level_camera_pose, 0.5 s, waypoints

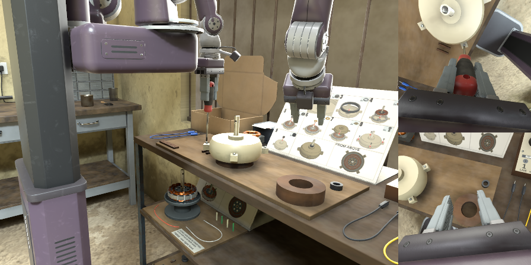R 268 132 704, 31 76 57, 89 -2 -46, 46. L 34 118 970, -1 100 0, -64 -1 -77, 31. Base. Camera 352, 0 24 97, 100 -1 0
R567533426531576557589498454046 L508529493499600500436499423031 B500500500

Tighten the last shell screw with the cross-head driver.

L508531493499600500464499407022
